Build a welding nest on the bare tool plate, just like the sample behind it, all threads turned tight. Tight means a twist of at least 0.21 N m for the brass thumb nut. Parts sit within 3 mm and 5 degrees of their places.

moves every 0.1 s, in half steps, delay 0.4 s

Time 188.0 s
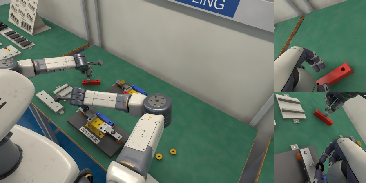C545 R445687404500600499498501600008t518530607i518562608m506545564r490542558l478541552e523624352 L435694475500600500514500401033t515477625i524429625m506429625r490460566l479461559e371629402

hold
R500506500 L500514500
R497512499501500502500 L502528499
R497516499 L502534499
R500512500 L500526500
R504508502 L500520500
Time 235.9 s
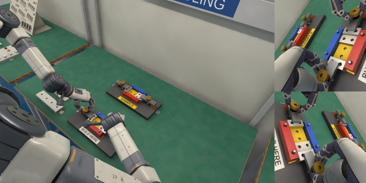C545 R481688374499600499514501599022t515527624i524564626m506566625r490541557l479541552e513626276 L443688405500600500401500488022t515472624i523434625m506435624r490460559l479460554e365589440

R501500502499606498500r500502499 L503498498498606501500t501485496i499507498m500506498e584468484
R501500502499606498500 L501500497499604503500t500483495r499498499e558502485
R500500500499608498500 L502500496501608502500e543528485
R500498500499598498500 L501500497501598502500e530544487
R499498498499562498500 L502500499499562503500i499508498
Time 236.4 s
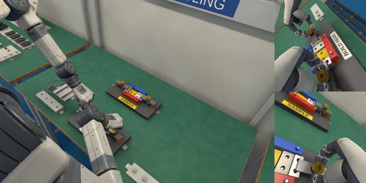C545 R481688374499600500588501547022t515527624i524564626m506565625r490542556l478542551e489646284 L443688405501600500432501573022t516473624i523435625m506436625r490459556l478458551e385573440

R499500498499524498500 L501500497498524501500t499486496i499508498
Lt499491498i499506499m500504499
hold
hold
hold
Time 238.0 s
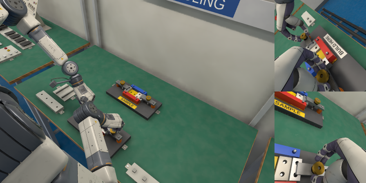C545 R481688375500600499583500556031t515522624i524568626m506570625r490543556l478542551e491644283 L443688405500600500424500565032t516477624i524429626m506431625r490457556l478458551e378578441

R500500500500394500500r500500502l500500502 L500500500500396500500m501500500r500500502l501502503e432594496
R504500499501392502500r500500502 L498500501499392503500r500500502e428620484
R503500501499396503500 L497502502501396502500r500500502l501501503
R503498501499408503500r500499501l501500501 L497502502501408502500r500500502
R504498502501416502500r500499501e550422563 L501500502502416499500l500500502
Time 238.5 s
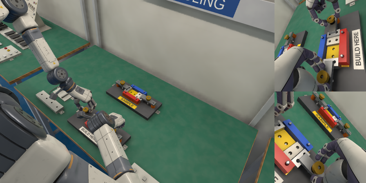C545 R481688374500600499521501598033t515523624i524571626m506571625r490541563l478540557e513626276 L443688405501600500400501495033t515477624i524429626m506429625r490459562l478459555e373583441

R506500501501422502500l500499501 L503500501502422499500r500501501
R506500501499422503500 L503500501502420499500r500501501
R501500502498418501500 L502500499502418499500
R499498503501414502500 L500500500500414500500e548548465
R497498502501402502500 L500500500501404502500e556546462
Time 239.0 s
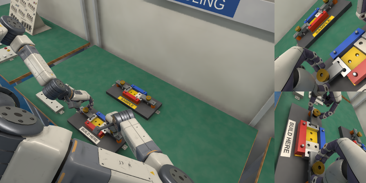C545 R481688374501600499449501586033t515523624i524571626m507571625r490540565l479540559e526610285 L443688405500600499430499428033t515477624i524429626m507429625r490459565l479461559e369601436

R498498501499396503500l501500500 L504500502501398502500
R499498503498422501500 L502500499501424502500
R501498502500462500500
hold
L500500500500500500500
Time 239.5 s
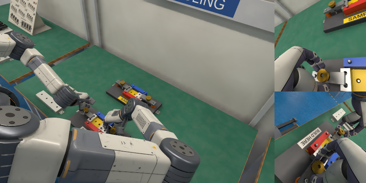C545 R482688374500600500403500523033t515523624i524571626m507571625r490540566l478539560e526607303 L443688405500600499504499400033t516477624i524429626m507429625r490460566l478461560e381617425

hold
hold
hold
hold
hold
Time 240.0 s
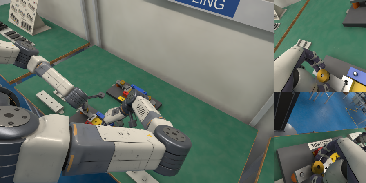C545 R482688374500600500400500497033t515523624i524571626m507571625r490540566l479539560e525607307 L443688405500600500528500404033t516477624i524429626m507429625r490460566l478461560e383620423

L501500502
L501500502
hold
hold
hold
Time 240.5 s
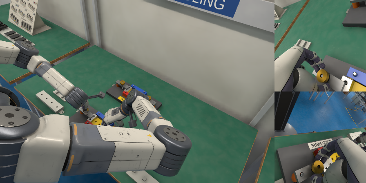C545 R482688374500600500400500497033t515523624i524571626m507571625r490540566l479539560e525607307 L443688405500600499529499404033t516477624i524429626m507429625r490460566l478461560e383620423

R500500500500508500500t500505500i500494500m500495500 L498500501502508499500t499495500i500506500m500505500
R500500500500516500500 L500500500500516500500e497486509
R500500500500524500500i500494500m500495500 L500500500500524500500t500495500i500506500m500505500
R500500500500534500500t500504500i500499499m500500499 L500500500500534500500t500501500i500506500m500505500
R502502499500564500500t501504499i499496499m500498499 L498500501500562500500i500507500m500501500e475464531
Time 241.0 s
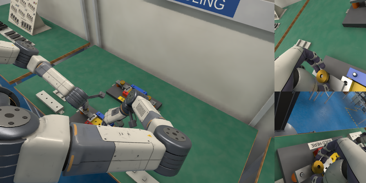C545 R482688374500600500400500499031t515523624i524570626m507570625r490540566l479539560e525607307 L443688405500600500527500404031t515476624i524430626m507430625r490460566l478461560e382620423

R502502499499592498500t502510497i499494498m499494498r500501498l500500498 L500500500500590500500t500492498i499503499m500502499l501500499
R501502497499600498500t503516495i499490497m499491497r500500497 L499500498500600500500t500484496i499505498m500504498r500500497l501500497e458438545
R498500497500592500500l501500497e506500438 L499500498500592500500t501480495i499505497m499506497
R496500498501584502500i498490497m500492497r500500497e486532430 L500500500500586500500i499509497m499508497r500500497l501500497
R496500498501586502500r500500497l501501497e462568419 L501500502499586498500t500483495r500500497l501499497
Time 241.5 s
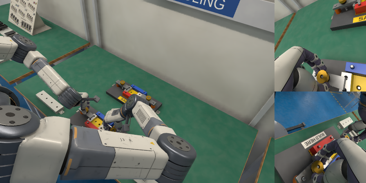C545 R482688374500600499408501540024t514528624i524567626m507567625r490540565l479539559e527606297 L443688405500600500485500401024t516476625i524437626m507435625r490460566l478461560e378612429

R497500499502588499500t504515496i498491498r500500497 L499498503499588498500
R497500499501594497500r500500497l500500498e435584437 L499500503499592498500r500500497l500500498
R498500501501602497500r500500497l500500498 L499500503500602500500r500499497l500500498e464446518
R498500501499610498500 L501500502500608500500
R498500501501618497500 L501500502499614498500
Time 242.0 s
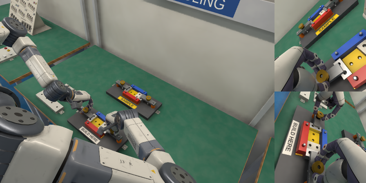C545 R481688374499600499454500589022t513528624i524565625m506566625r490540561l479540555e525612284 L443688405500600500426500433022t516473624i524436625m506436625r490460561l479461555e371601436

R499500503501618497500t505516496r499501499l500501498e390592517 L503500501499614498500i498509497r500499498l500499498
R499500503501618497500 L504498502499614498500
R499500503499616498500 L504498502500614500500e610436488
R499500503499614498500t505517495r500501499l500501499 L502498503498612501500t500483495r500499499l500499499
R499500503499614498500e390548580 L503498501499612503500e570498481
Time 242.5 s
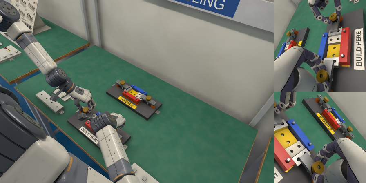C545 R481688374499600499540501592022t513528624i524565625m506565625r491540558l479540553e506633274 L443688405500600500401500516022t516472624i525436626m506435625r490459558l479460553e367586441

R499500503499616498500 L503498501500614500500e549530483
R499500503499598498500i499493498m500494498r500502499 L501500502501596502500e530542487
R498500501497556499500 L502500503501554502500
hold
hold
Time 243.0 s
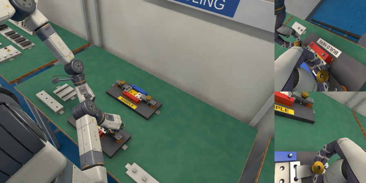C545 R481688374499600500598501520022t514527624i524564625m506565625r490542557l478541551e479649286 L443688405501600500456501590022t516473624i524436625m506436625r490458556l478459551e389573439

hold
R499500503499490498500t503513496i499494498m500495498 L503500501500490500500t500487497i499508498m500507498e482506505
R499500503500476500500t501505499i499497499m500498499 L503500501500474500500t500495499i499503499m500503499e464512510
R501500502500442500500t500499500i500501500m500501500 L501500502500440500500t500501500i500499500m500499500e430514519
R499500503501406502500t500497500i500503500m500503500 L501500502500406500500t500503500i500497500m500497500
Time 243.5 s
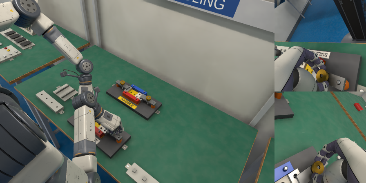C545 R481688374500600500599500485022t515528624i524565625m506565625r490543556l478542551e468652297 L443688405500600500489500599022t515472624i524435625m506435625r490458556l478459551e393578437

R500500500500386500500t500496500i500504500m500504500 L503500501499386498500t500504500i500496500m500496500
R501500497500382500500e617446423 L503498501499382498500m500497500
R501500497501386502500t500499500i500503500r500499501l500499501 L503498498499386498500
R501500497499392503500r500499502 L502498499500392500500i500498500m500499500r500500503l500501503e507484500
R501500497499390503500r500498506l500499504 L500500500500390500500r500501504e481524501
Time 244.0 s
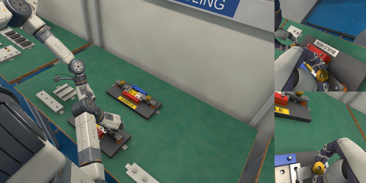C545 R481688375500600500595500530027t515525624i524567625m506568625r490543556l478542551e477650289 L443688405500600500446500584027t514474624i525433626m506432625r490458556l478459551e382580440

R499500498501386502500m500501500r500499504l500499504 L497504502501388502500t501499500e444574500
R500498500501386502500r500499506l501499506 L496504501501388502500l500500502e426612490
R500500500499392503500r500499505 L494504502501394502500t502499500r500500502e437624478
R504498499499400503500l501499504 L496502501501400502500t501499500l500500502
R506500498499408503500l500500502 L498500501500408500500r500500502
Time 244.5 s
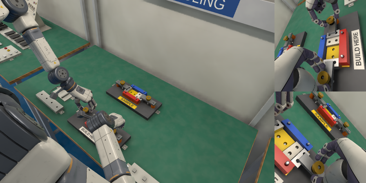C545 R481688374500600499521501598032t514523624i524570625m506570625r490541561l478540554e508631274 L444688405501600499400501495033t514478624i524429626m506430625r490459560l478460553e375580441

R507500500501414502500e546434560 L502500499500414500500i499500500r500500502l500500502
R504500502501416502500 L503502501503416501500
R502498503499416503500 L502502499503416501500r500500502l500500502e547558466
R499498503499412503500 L502500499501414502500r500501503l501501503e551550465
R500498500499404503500 L503500501500406500500e553546461
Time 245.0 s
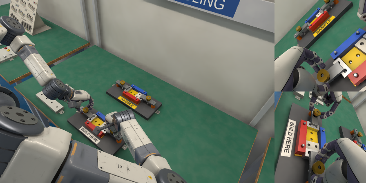C545 R481688374501600499448501585033t514523624i524570625m506571625r490540565l479539559e523614282 L443688405500600499431500427032t515477624i524429626m506430625r490459562l478460556e368600437

R500500500501392502500 L503500501500394500500
R499498503501414502500 L501500497501416502500
R499500503500456500500 L499502498501458502500
hold
hold
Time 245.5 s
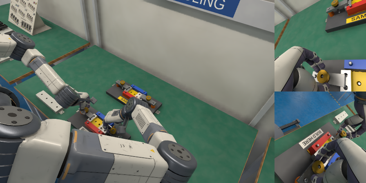C545 R482688374500600500401500517033t514523624i524570625m506571625r490540566l478539559e525609301 L443688405501600500510500401032t515477624i523429626m506430625r490460566l479461559e381617426

hold
R500500500
Rt501501500i500498500m500498500 Lt500498500i500503500m501503500
R500500500500506500500t501504500i500495500m500495500 L500500500500506500500t500495500i500505500m501505500
R500500500500514500500 L500498500500514500500i500505500m500505500e500488510
